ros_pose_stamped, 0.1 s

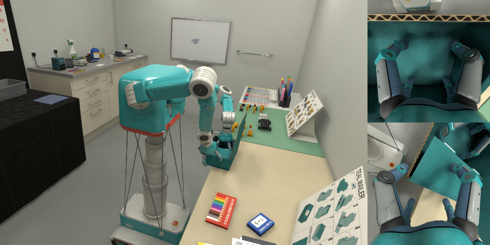R 364 -77 842, 14 48 -87, 96 -29 -1, 99, tips 0 -57 123, 56 0 123, 0 56 123, -56 0 123. L 408 92 795, 0 0 -100, -66 75 0, 100, tips 0 57 123, 57 0 123, 0 -57 123, -57 0 123. Base. Camera 544 -1134 1511, -28 87 -41, 94 33 5
right_pose: {position: {x: 0.3644, y: -0.0772, z: 0.8421}, orientation: {x: -0.777, y: -0.573, z: -0.205, w: 0.157}}
right_gripper: {position: 0.0994}
right_thumb: {thumb_x: 0.0000, thumb_y: -0.0565, thumb_z: 0.1229}
right_index: {index_x: 0.0562, index_y: 0.0000, index_z: 0.1232}
right_middle: {middle_x: 0.0000, middle_y: 0.0563, middle_z: 0.1232}
right_ring: {ring_x: -0.0564, ring_y: 0.0000, ring_z: 0.1234}
left_pose: {position: {x: 0.4077, y: 0.0923, z: 0.7946}, orientation: {x: -0.351, y: 0.936, z: 0.000, w: 0.001}}
left_gripper: {position: 0.1001}
left_thumb: {thumb_x: 0.0000, thumb_y: 0.0569, thumb_z: 0.1233}
left_index: {index_x: 0.0571, index_y: 0.0000, index_z: 0.1230}
left_middle: {middle_x: 0.0000, middle_y: -0.0566, middle_z: 0.1226}
left_ring: {ring_x: -0.0568, ring_y: 0.0000, ring_z: 0.1230}
base: {forward: 0.0000, left: 0.0000, turn_left: 0.000}

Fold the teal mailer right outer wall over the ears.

right_pose: {position: {x: 0.3618, y: -0.0775, z: 0.8427}, orientation: {x: -0.776, y: -0.586, z: -0.155, w: 0.176}}
right_thumb: {thumb_x: 0.0000, thumb_y: -0.0563, thumb_z: 0.1236}
right_index: {index_x: 0.0568, index_y: 0.0000, index_z: 0.1233}
right_middle: {middle_x: 0.0000, middle_y: 0.0566, middle_z: 0.1232}
right_ring: {ring_x: -0.0567, ring_y: 0.0000, ring_z: 0.1234}
left_pose: {position: {x: 0.4071, y: 0.0941, z: 0.7865}, orientation: {x: -0.353, y: 0.936, z: 0.004, w: 0.003}}
left_gripper: {position: 0.0999}
left_index: {index_x: 0.0525, index_y: 0.0000, index_z: 0.1242}
left_middle: {middle_x: 0.0000, middle_y: -0.0567, middle_z: 0.1233}
left_ring: {ring_x: -0.0535, ring_y: 0.0000, ring_z: 0.1239}
